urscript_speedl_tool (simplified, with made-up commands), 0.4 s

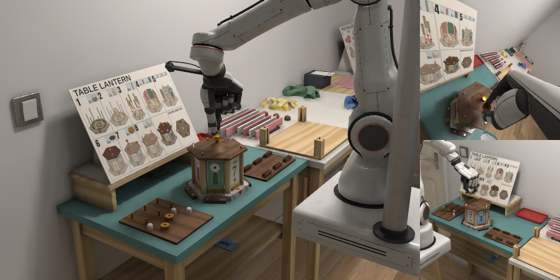R 1 490 1408, 0 100 -2, 27 2 96, 7, tips 21 47 176, 22 88 178, 9 63 89, -14 60 80, -31 60 72. Base. Camera 720, -1 35 94, 100 3 0

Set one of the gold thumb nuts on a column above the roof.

speedl(in_tool([-0.038, 0.207, -0.032, 0.02, 0.01, -0.26]), a=5)
rq_move(255)
set_thumb([0.000, 0.000, 0.000])
set_index([0.000, 0.000, 0.000])
set_middle([0.000, 0.000, 0.000])
set_ring([0.000, 0.000, 0.000])
set_little([0.000, 0.000, 0.000])
set_base([0.000, 0.000, 0.000])
